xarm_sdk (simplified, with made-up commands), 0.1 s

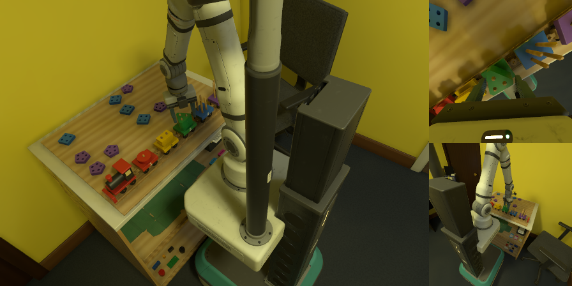R 393 -64 863, 0 0 -100, -51 -86 0, 64. Base. Camera -268 459 1620, 47 -48 -74, -77 -63 -9
arm.set_servo_cartesian([392.8, -63.6, 863.2, 180.0, 0.2, -30.7])
arm.set_gripper_position(496)
base.move(0.0, 0.0, 0.0)

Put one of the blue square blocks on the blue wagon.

arm.set_servo_cartesian([393.9, -63.8, 865.0, 180.0, 0.2, -30.7])
